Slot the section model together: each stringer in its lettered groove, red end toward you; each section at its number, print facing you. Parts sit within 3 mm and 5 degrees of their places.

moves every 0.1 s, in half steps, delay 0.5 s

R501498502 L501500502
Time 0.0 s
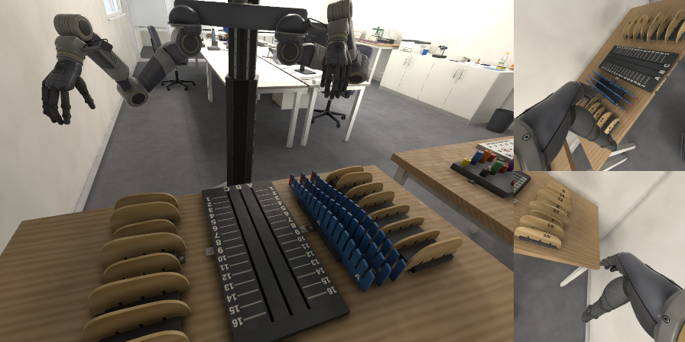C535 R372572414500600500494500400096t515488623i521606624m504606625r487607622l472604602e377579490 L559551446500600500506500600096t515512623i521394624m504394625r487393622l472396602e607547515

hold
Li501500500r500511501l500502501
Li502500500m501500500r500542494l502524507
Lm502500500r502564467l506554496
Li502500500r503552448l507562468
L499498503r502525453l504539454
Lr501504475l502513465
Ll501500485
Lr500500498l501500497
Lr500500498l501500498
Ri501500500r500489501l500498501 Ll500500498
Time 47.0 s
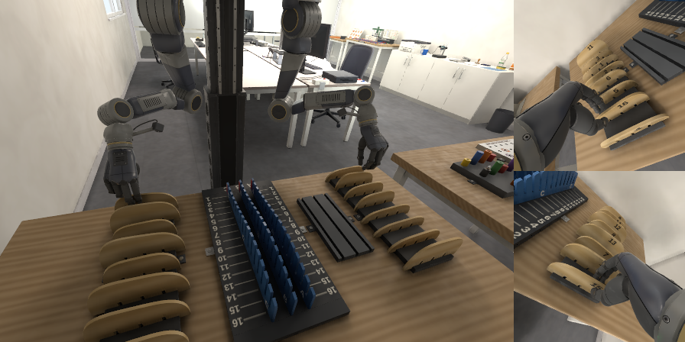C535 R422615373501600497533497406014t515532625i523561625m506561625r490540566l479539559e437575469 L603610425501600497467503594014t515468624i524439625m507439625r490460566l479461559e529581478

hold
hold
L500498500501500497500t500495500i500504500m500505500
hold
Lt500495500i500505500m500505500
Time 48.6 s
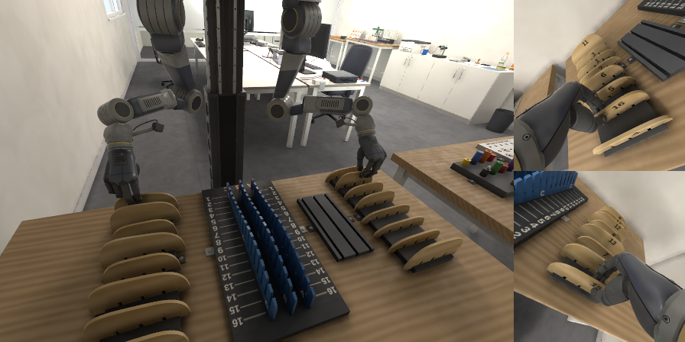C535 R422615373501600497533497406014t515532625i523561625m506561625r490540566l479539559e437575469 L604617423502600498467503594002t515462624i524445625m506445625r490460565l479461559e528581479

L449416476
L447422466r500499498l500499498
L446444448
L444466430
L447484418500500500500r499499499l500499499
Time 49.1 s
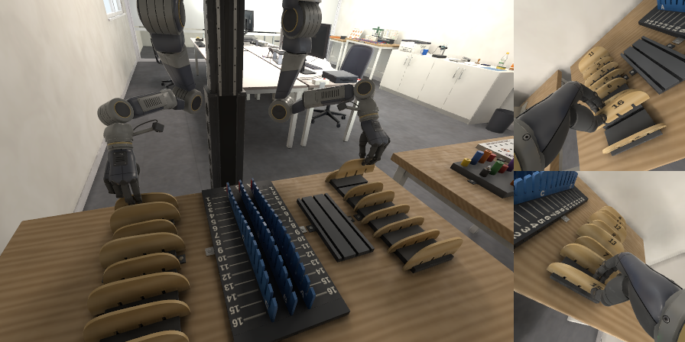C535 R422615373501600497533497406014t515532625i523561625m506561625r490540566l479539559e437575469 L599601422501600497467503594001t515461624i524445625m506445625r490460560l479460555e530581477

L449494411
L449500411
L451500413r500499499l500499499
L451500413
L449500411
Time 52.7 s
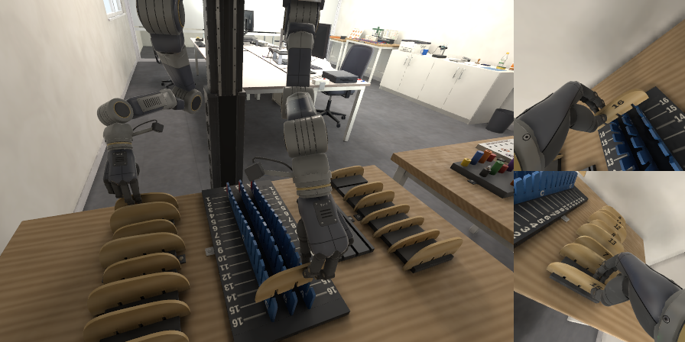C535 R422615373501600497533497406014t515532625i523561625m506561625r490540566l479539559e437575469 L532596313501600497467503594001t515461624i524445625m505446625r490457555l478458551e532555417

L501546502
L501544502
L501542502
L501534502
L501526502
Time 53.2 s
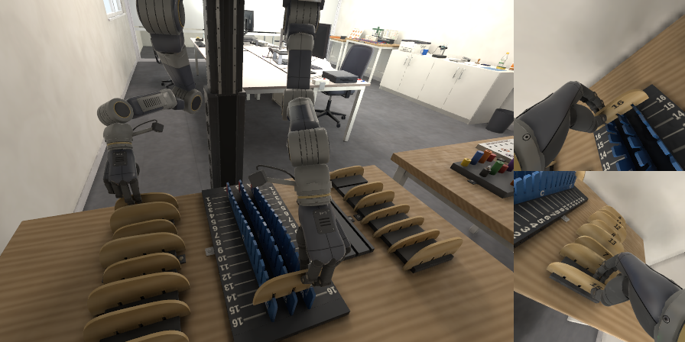C535 R422615373501600497533497406014t515532625i523561625m506561625r490540566l479539559e437575469 L532602313498600495471505596001t515462624i523445625m506446625r490457555l478458551e533557419

L501512502
L501502504
hold
hold
Rt500505500i500496500m500496500 L501500502499500498500t501488496i499506498m500506497
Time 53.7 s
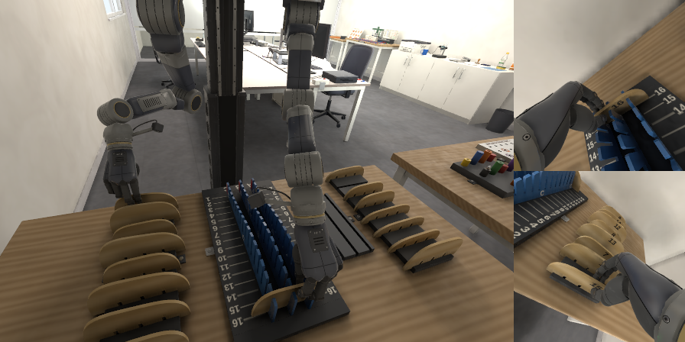C535 R422615373501600497533497406014t515532625i523561625m506561625r490540566l479539559e437575469 L532614313498600495471504596001t515462624i523445625m506446625r490457555l478458551e533557419

Rt500506500i500495500m500495500 Lt500496499i500502499m500502499
Rt500506500i500495500m500495500 Lt500501500i500499500m500499500
Rt500506500i500494500m500495500 L501498504t500502500i500498500m500498500
Rt500502500i500495500m500494500 L501484504t500503500i500497500m500497500
Rt500503499i500499499m500499499 L503462503t500503500i500496500m500496500
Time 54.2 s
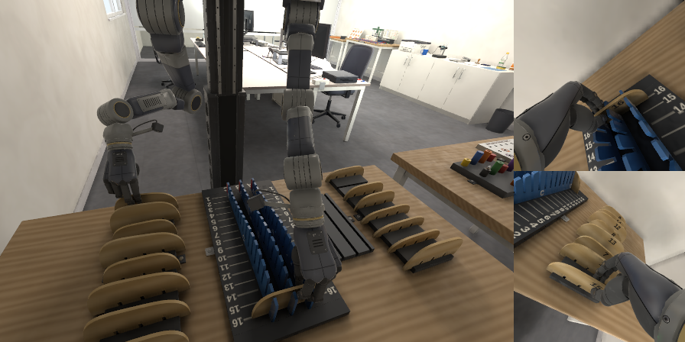C535 R422615373501600497533497406014t515532625i523561625m506561625r490540566l479539559e437575469 L532615313499600494471505596001t515462624i523445625m506446625r490457555l478458551e533557419

R499498504t501510496i499497498m500497497r500500499l500500499 L510436512i500498500m500496500r500500501
R499494504t501517493i499495497m500495496r500500497l500500497 L519424528t500502500i500498500r500501502l500501501
R501474504t502519493i498492497m499492496 L539446551m500498500r500502506l500502503
R503452503r500500497 L556476570t500501500i501498500r500501504l500502505
R512438505t501517494i498491497r500500497l501501498 L565494580503500501500r500501506
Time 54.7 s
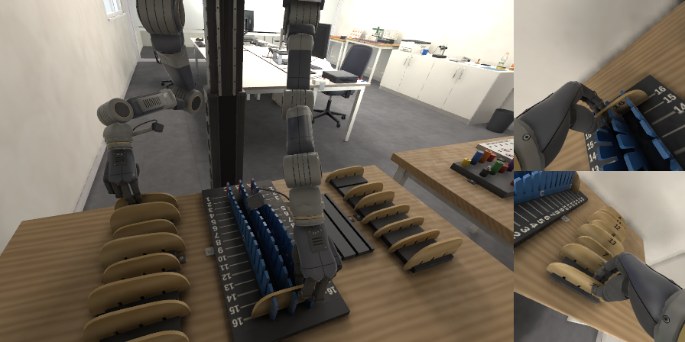C535 R422615373501600497533497406003t515537626i524555626m506555626r490540566l479539559e437575469 L532612313499600494471505596007t515465624i523442625m506443625r490457555l478458551e533557419

R524428509t501516494l501501498 L566500582r500501504l501502504
R536418514r500500497l501501498 L564502583502500499500r500501505l501502503
R547412517r500500497l500500498 L563500581r500500502l501501503
R557414509 L563500581502498499500r500500502
R566424498r500501497l500500498 L563502581502498499500
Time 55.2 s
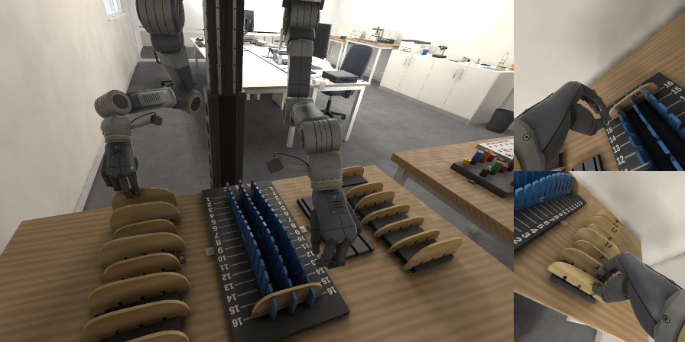C535 R422608374501600497533497406001t516540624i524556625m506556625r490540563l479540557e438575468 L541600325499600494471506596013t515467624i523439625m506439625r490459560l478460554e537565428

R576448476502500499500 L559502582
R584472455 L557502583502500499500
R586488441r499501499l500501499 L554502586l500500501
R585498437 L549502587502500499500
R583500438 L543502591
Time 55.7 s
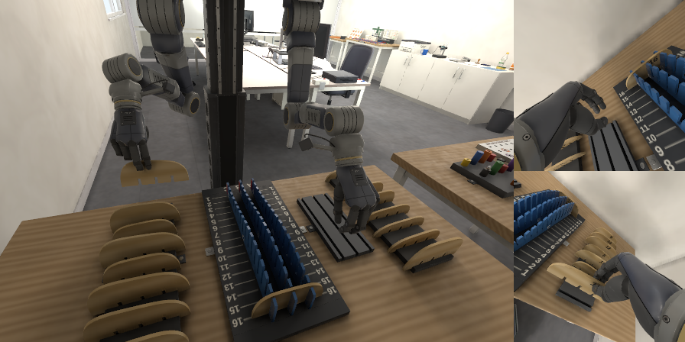C535 R435586376501600497533497406001t515540624i524555626m506555625r490540559l479540553e436577465 L559600347500600495470505595013t515467624i524439625m506439625r490460566l479461559e540575445

R584500440r500502499 L540502594502498499500
R584498440 L534504596
R583498438 L532504595
R583500438 L532504595
R583500438 L530504595
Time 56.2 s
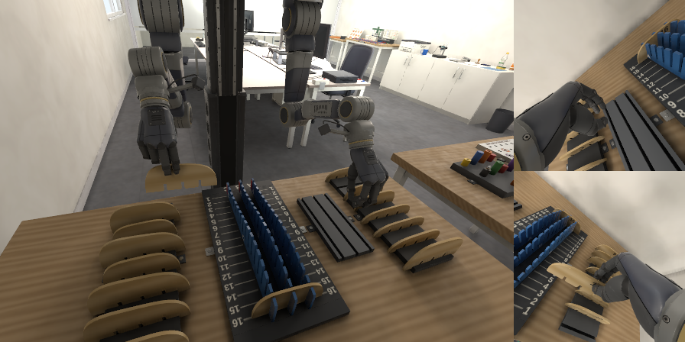C535 R458581362501600498533498406001t515540624i524555626m506556625r490541557l478542552e435581444 L574600370500600495470504595013t515467624i524439625m506439625r490460566l479461560e539580461

R583500438 L531504597
R583500438 L531504597
R583500438 L530504595502500499500
R583502436 L530504595
R583504436 L530504595
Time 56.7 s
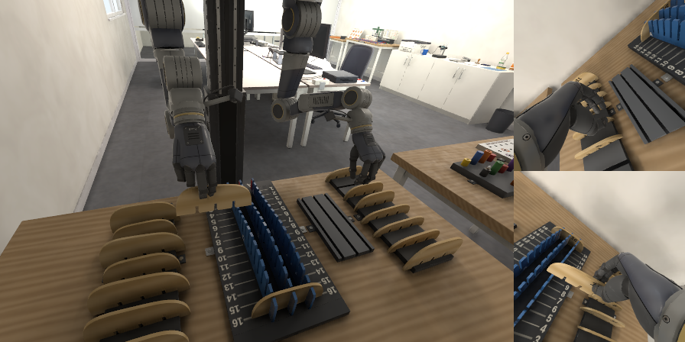C535 R481581344500600499533498406001t515540624i524555626m506556625r490543556l478542551e444580424 L584602396501600496469504595013t515467624i524439625m506439625r490460566l479461560e533581476

R579510439 L530506595
R568528449 L527510586
R551544461 L523516572502498499500
R529544478 L513522546
R508534491 L502522520500500500500
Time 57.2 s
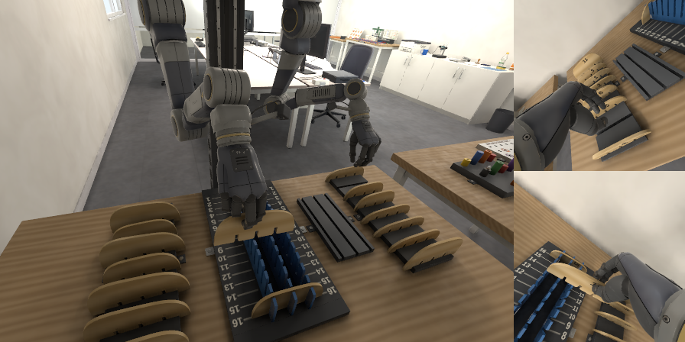C535 R505581326500600499533499406001t515540624i524555626m506556625r490543556l478542551e456572407 L592603422501600496469504595013t515467624i524439625m506439625r490460566l479461560e525580484

R497520499 L500514506
hold
hold
hold
hold
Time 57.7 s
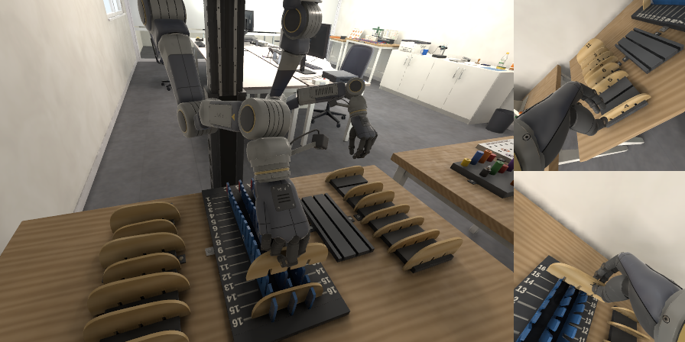C535 R520590315500600498533498406001t515540624i524555626m506556625r490543556l478542551e464564399 L599607441501600497469503595013t515467624i524439625m506439625r490460566l479461560e522580482

Rt502516494i498490496l500500499
R496498501 L496498499
hold
R496498501
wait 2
R496504501498500494500 L497500499
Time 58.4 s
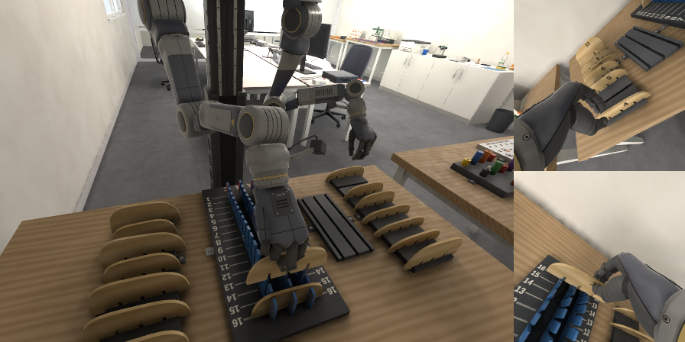C535 R520592315501600498533498406001t515540624i524555625m506556625r490543556l478542551e463564399 L599608441501600497469503595013t515467624i524439625m506439625r490460566l479461560e522580483

R494512502497500490500 L498502494
R495526504 L500508487
R497536503499500496500 L501512483
R499542503 L502514485
R498542501 L501518489
R498542501 L498522494
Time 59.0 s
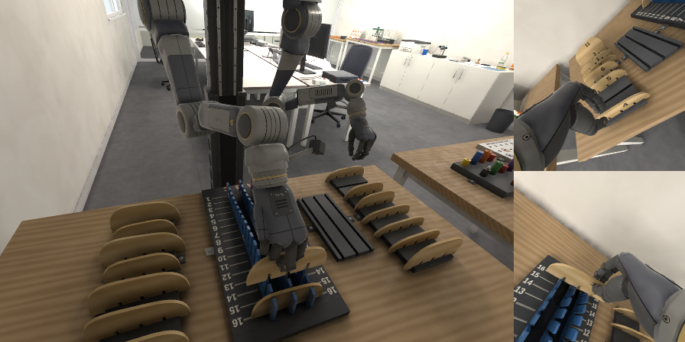C535 R519592315502600497533497406001t515539624i524555625m506556625r490543556l478542551e463565400 L599608440501600497469503595013t515467624i524439625m506439625r490460566l479461560e521580483

R499542503497500499500 L498522501
R497534505491500497500 L499522503
R497524505483500493500 L499520503
R497518505478500490500 L498518501
R497516505476500491500 L498516501
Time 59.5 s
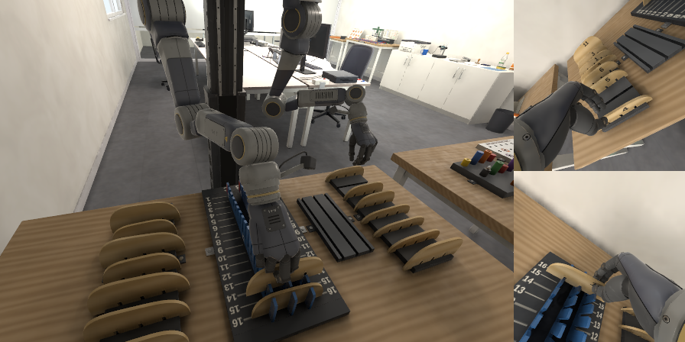C535 R519602315506600497533495406001t515539624i524555625m506556625r490543556l478542551e460568403 L599612436501600497469503595013t515467624i524439625m506439625r490460566l479461560e522580483

R497512505481500493500 L498512501
R497508505488500495500
L500500500
L498500501
hold
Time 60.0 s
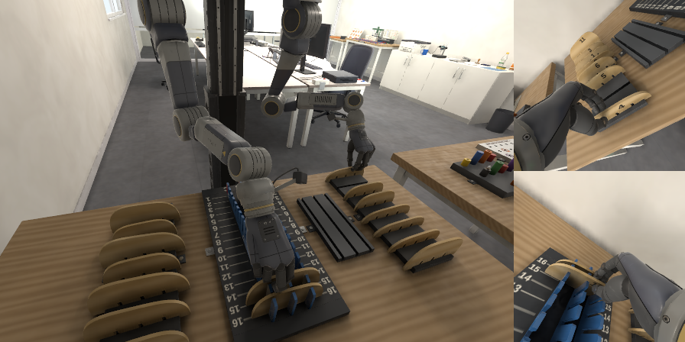C535 R519611315510598486532483407001t515540624i524555625m506556625r490543556l478542551e457572409 L599618436501600497469503595013t515467624i524439625m506439625r490460566l479461560e521580484

hold
Rt501512496i498492497m500494498 Lt500496500i500503500m501503500
R498506501502500499500t500504499i499497499m500498499 Li500504500m501504500
Rt500499500i500501500m500501500 Lt500496500m500504500
R498504501t500498500i500502500m500502500 Lt500496500i500504500m500505500
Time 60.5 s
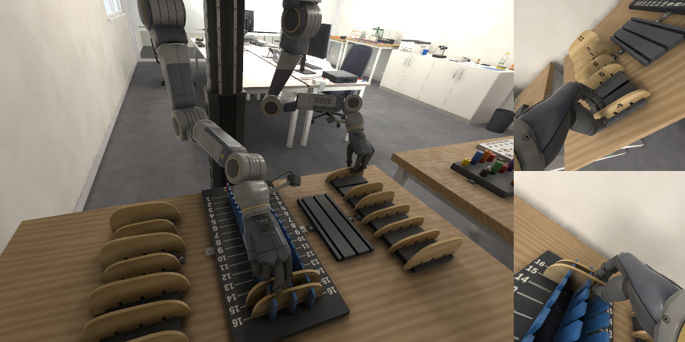C535 R519612316514596475532472409001t515540624i524555625m506556625r490543556l478542551e454575413 L599620436501600497469503595013t515467624i524439625m506439625r490460566l479461560e521579485

R498498501t500497500i500503500m500504500 Lt500496500i500504500m500505500
R498490501501500502500t500496500i500504500m500505500 Lt500498500i500504500m500502500
R496472501t500495500i500504500m500506500r500498504l500499503 Li499500500
R494458502r500499503 L499494503t501492497i499502499m499503498r500500499l500499499
R482454497i500501500m501501500r500498507l501498506 L499476503t502485495i498505498m499506497r500500497l501500497
R468456493503500501500r500500504l501499503 L498456501t502482493i499508497m499509496
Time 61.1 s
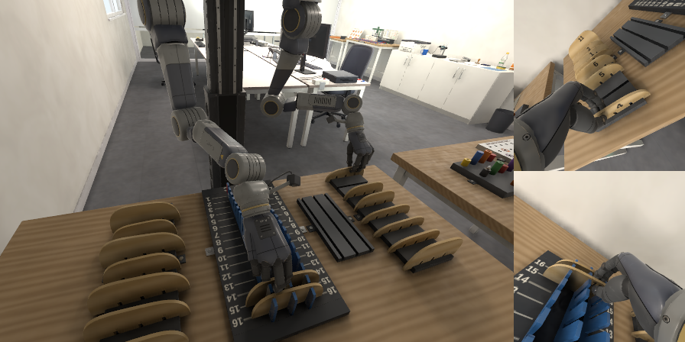C535 R519612315514596475532472409004t515538625i524557626m506556625r490543556l478542551e454575413 L599620436501600497469504595005t515463624i524443625m506443625r490460566l479461560e521579485

R455472489505500503500r500499503 L487444498r500500497l501499497
R445488486508500504500m500499500r500500502l500500502 L475436493r500500497l501500497
R441496487508500504500r500500502 L455430485i498508497r500500497
R441498485505500503500r500500502 L441426479r500500497l500500498
R439500486505500503500r500500502l500500502 L430436472
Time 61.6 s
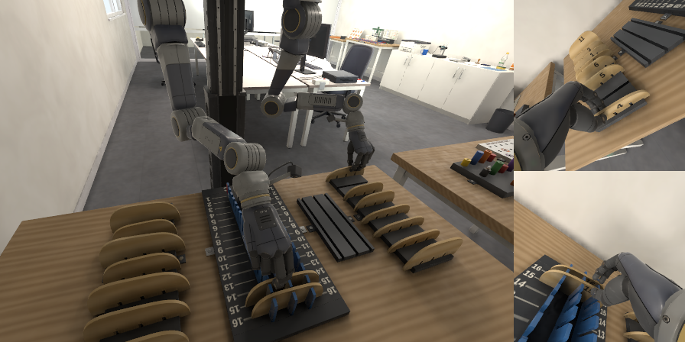C535 R517604315513596476532472409015t515532625i524562626m506563625r490542560l478540554e454575412 L599618436501600497469503595002t515461624i523444625m506445625r490460565l479461559e521580485

R439500488506500505500 L422448466r500499497l500500498
R441500487506500505500r500499501l501500501 L417468457
R441500487505500503500r500499501l501500501 L413486452t501485494l500499498
R441500487507502502500 L413496450
R440502490508502504500 L413500450r499499499
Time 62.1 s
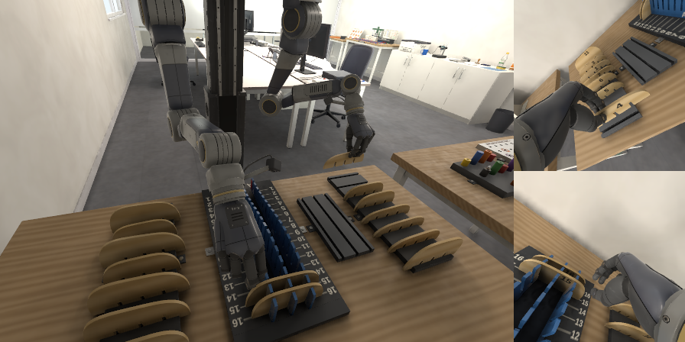C535 R503601311511598481532479408015t515532625i524562626m506561625r490541564l478539558e451575411 L590600433502600497469503595001t515461624i524444625m506445625r491460560l479461555e519579487

R440502490 L412502448
R442502489503500503500 L412500448t501484494l500499499
R442502489505500503500 L413500450r500499499
R441502491505500503500 L415500449
R441502491503500503500 L415500449
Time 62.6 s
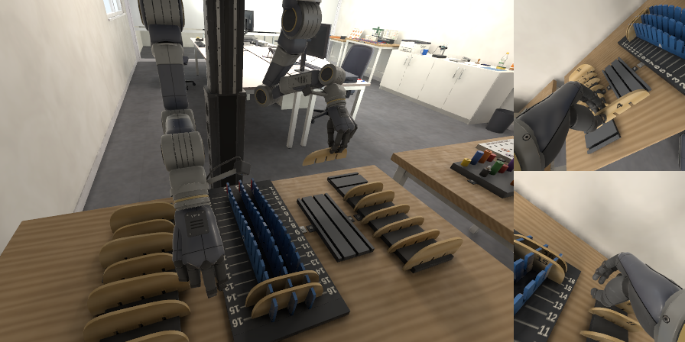C535 R487601308508599487533485407015t515532625i524562626m506561625r490540566l479539560e447575409 L568593421502600497469503595001t515461624i524444625m506445625r491459558l479460552e515574501

R441502491503500503500 L415500449
R441504491505500503500 L415500449
R443504493 L413502450
R446502494503500501500 L413504450
R450502495503500503500 L417506451
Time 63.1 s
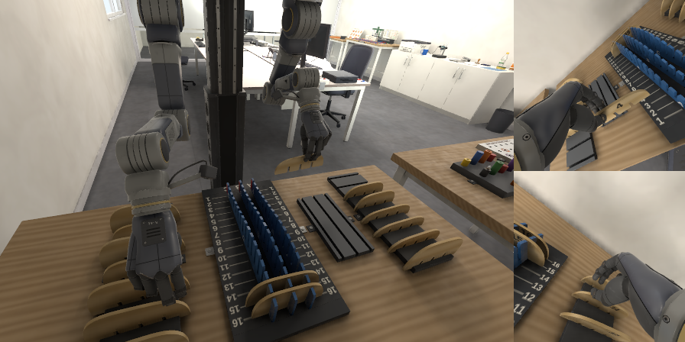C535 R470602305505600491533490406015t515532625i524562626m506561625r490540566l479539560e444574407 L543593406502600497469503595001t515461624i524444625m506445625r490458556l478459551e523575502

R461502496 L428520458
R470500497503500501500 L441534466
R479500500 L465534482
R488498502 L486528496
L497516503
